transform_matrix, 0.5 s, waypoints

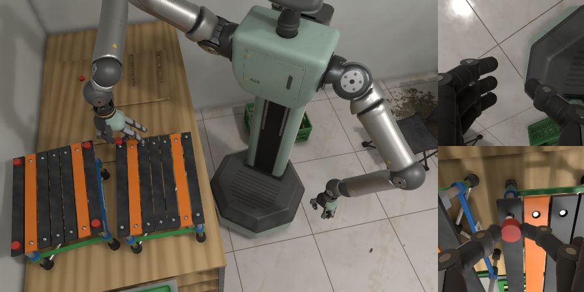R 501 -386 1105, 0 -1 -100, -60 80 -1, 16, tips 0 -18 144, 23 89 140, 0 16 146, -23 79 144. L 154 355 534, 0 0 -100, 0 -100 0, 30, tips 0 25 145, 23 -23 146, 0 -23 146, -23 -23 146. Base. Camera 919 195 2050, -48 -24 -84, -44 90 0
right matrix: -0.803 -0.596 -0.002 0.501 -0.596 0.803 -0.010 -0.386 0.008 -0.007 -1.000 1.105; gripper: 0.016; thumb: 0.000 -0.018 0.144; index: 0.023 0.089 0.140; middle: 0.000 0.016 0.146; ring: -0.023 0.079 0.144
left matrix: 1.000 0.001 0.003 0.154 0.001 -1.000 -0.003 0.355 0.003 0.003 -1.000 0.534; gripper: 0.030; thumb: 0.000 0.025 0.145; index: 0.023 -0.023 0.146; middle: 0.000 -0.023 0.146; ring: -0.023 -0.023 0.146
base: 0.000 0.000 0.000

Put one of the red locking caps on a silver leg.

right matrix: -0.806 -0.592 0.004 0.505 -0.592 0.806 -0.007 -0.385 0.001 -0.008 -1.000 1.103; gripper: 0.001; thumb: 0.000 0.009 0.130; index: 0.023 0.090 0.139; middle: 0.000 -0.025 0.120; ring: -0.023 0.079 0.145
left matrix: 1.000 0.001 0.005 0.154 0.001 -1.000 -0.002 0.355 0.005 0.002 -1.000 0.534; thumb: 0.000 0.024 0.144
